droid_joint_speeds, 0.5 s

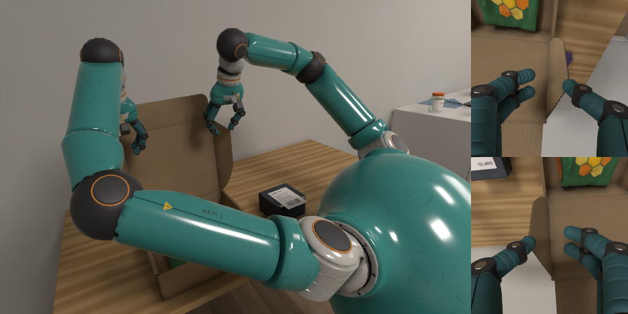R joints 167 39 -84 81 111 -107 11, 468 9 1144, 38 -17 -91, 44 90 2, 32, tips 0 -25 146, 12 24 146, -12 25 147. L joints 144 75 -67 78 -77 102 107, 587 251 1143, 37 -16 -91, 39 92 -1, 32, tips 0 24 145, 12 -25 147, -12 -25 146. Torso joints 324. Base. Camera -27 561 1362, 59 -71 -39, -79 -61 -9

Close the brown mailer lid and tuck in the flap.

[0.02, -0.02, 0.01, -0.04, 0.01, -0.03, -0.01, 0.69, 0.000, -0.009, 0.001, 0.000, 0.010, 0.002, 0.000, 0.007, 0.000, 0.02, 0.00, 0.01, -0.02, 0.00, 0.03, -0.01, 0.73, 0.000, 0.004, 0.001, 0.000, 0.000, 0.000, 0.000, 0.000, 0.000, 0.000, 0.000, 0.000, 0.000]
